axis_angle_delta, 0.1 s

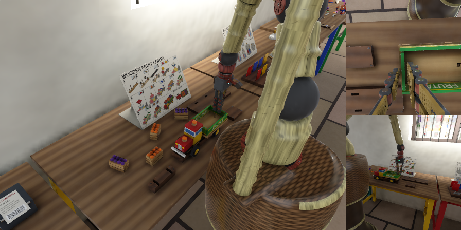R 470 -221 123, -1 0 -100, -28 96 0, 17. Base. Camera -237 570 871, 64 -46 -62, -55 -83 4

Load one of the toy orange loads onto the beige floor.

position: 0.5 1.4 2.4; rotation: 0.05 0.05 -1.00 1.3; gripper: 5.7
base: 0.0 0.0 0.0
